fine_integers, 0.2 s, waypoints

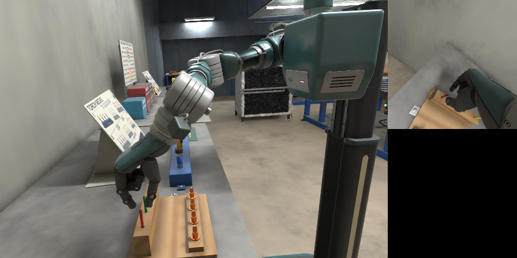R 541 302 919, 1 0 -100, 100 1 1, 6, tips 15 32 125, 15 62 126, 6 44 74, -10 40 66, -21 39 59. Base. Camera 444 707 1180, -4 -96 -29, -100 5 -5
54105,30181,91874,22062,22259,115,620,1473,3186,12480,1530,6217,12568,622,4395,7439,-963,4028,6623,-2097,3911,5938,0,0,0

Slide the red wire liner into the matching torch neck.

54135,30033,91902,22065,22255,117,615,1477,3171,12483,1511,6138,12575,617,4397,7451,-1043,4042,6610,-2068,3902,5935,-4,-10,1
